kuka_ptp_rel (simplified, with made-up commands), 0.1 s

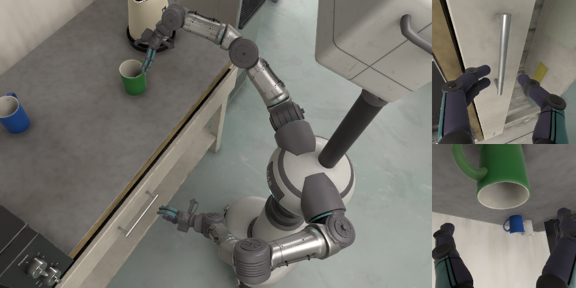R joints 148 45 10 41 -21 -66 -125, 427 -454 1003, 65 5 -76, -8 100 0, 83, tips 0 -57 92, 8 56 93, -8 56 93. L joints 105 10 41 102 -8 48 -48, 441 -22 765, 79 -50 -35, -25 25 -93, 28, tips 0 20 96, 8 -19 97, -8 -19 97. Torso joints 160. Camera 443 351 1856, -18 -46 -87, -97 23 7

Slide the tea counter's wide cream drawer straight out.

R: PTP_REL {A1 -1.72, A2 0.36, A3 0.44, A4 0.67, A5 0.31, A6 2.01, A7 -0.27}
R: SET_thumb({thumb_x 0.0, thumb_y 1.1, thumb_z 0.9})
L: PTP_REL {A1 -1.30, A2 -1.71, A3 0.27, A4 -4.03, A5 0.22, A6 -1.93, A7 0.31}
L: GRIP(27.7)
L: SET_thumb({thumb_x 0.0, thumb_y -1.1, thumb_z 0.0})
L: SET_index({index_x 0.0, index_y 0.9, index_z 0.0})
L: SET_middle({middle_x 0.0, middle_y 0.9, middle_z 0.0})
